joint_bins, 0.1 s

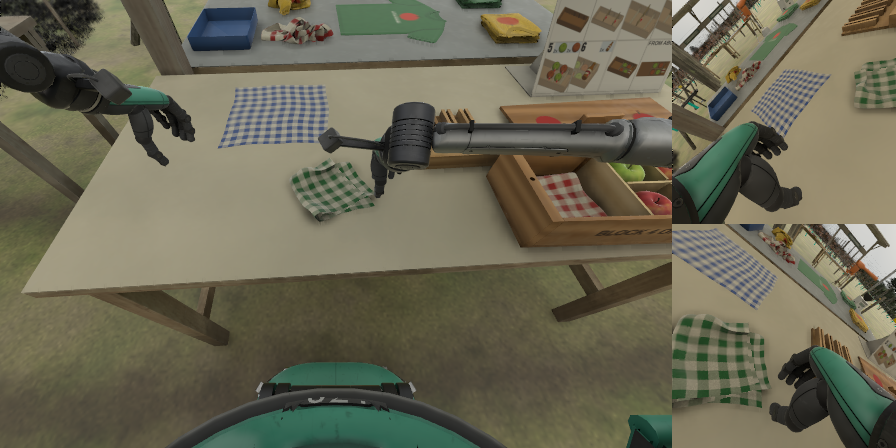R joints 94 42 -100 117 44 -77 89, 500 -87 58, 1 -1 -100, 100 -10 1, 35, tips 15 22 124, 21 71 125, 4 72 125, -13 72 122, -28 74 110. L joints 72 76 -63 110 76 -59 16, 527 304 129, -1 0 -100, -95 31 1, 56, tips 15 -11 125, 21 -83 126, 4 -82 126, -12 -83 122, -28 -85 109. Torso joints 235. Base. Head 0 49. Camera 134 0 454, 55 0 -83, 0 -100 0

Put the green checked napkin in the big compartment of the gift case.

129 130 129 128 131 136 114 103 128 128 128 128 129 128 128 129 128 128 129 128 128 129 128 128 128 128 128 128 128 128 149 128 128 128 128 128 128 128 128 128 128 128 128 128 128 128 128 128 128 128 128 128
